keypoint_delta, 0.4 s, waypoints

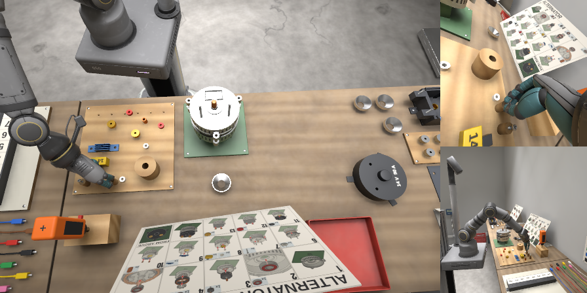R -300 626 138, 1 100 0, 74 -1 -67, 3, tips 13 29 104, 21 43 105, 6 46 105. Base. Camera 674, 1 94 35, 100 -1 0

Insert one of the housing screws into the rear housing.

R504461501504500497498500504t500502499i500499500m500498499
